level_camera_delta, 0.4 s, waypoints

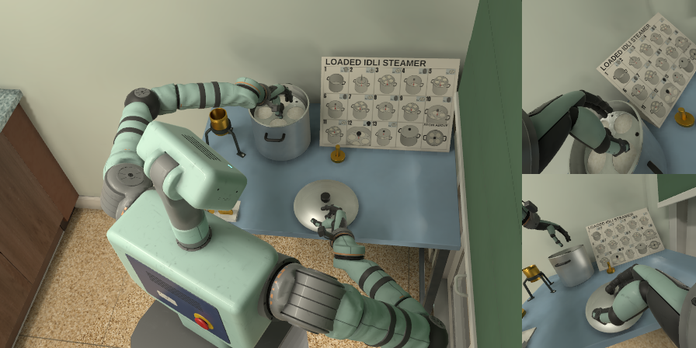R 14 1281 850, -69 47 56, 63 0 78, 22, tips 13 16 104, 13 63 106, 5 37 63. L -67 1188 1191, 24 97 4, -45 15 -88, 52, tips 13 -7 105, 18 -71 106, 4 -72 105. Base. Camera 1412, -9 78 62, 99 12 0

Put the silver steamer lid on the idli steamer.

R500500501500500500501t500500500i499500500m500500500 L549514370478500470501t500500500i500500500m500500500 B500500500
